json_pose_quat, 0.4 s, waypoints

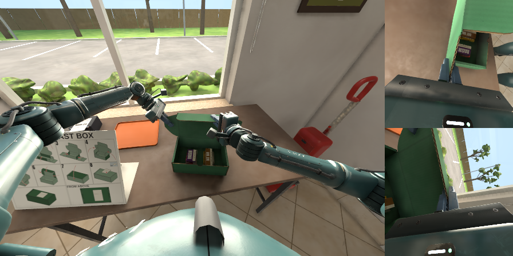R 542 -45 243, 88 43 -20, 22 0 98, 3. L 578 150 169, 0 -62 -79, -100 0 0, 3. Base. Head 5 42. Camera 112 7 569, 74 6 -67, 8 -100 0
{"right": {"position": [0.542, -0.045, 0.243], "rotation": [0.309, 0.442, 0.635, 0.553], "gripper": 0.003}, "left": {"position": [0.578, 0.150, 0.169], "rotation": [0.231, 0.669, -0.668, 0.231], "gripper": 0.003}, "base": [0.000, 0.000, 0.000], "head": [0.085, 0.733]}

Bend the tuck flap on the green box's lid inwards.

{"right": {"position": [0.540, -0.043, 0.223], "rotation": [0.412, 0.333, 0.576, 0.623], "gripper": 0.000}, "left": {"position": [0.578, 0.150, 0.168], "rotation": [0.233, 0.670, -0.667, 0.229], "gripper": 0.000}}
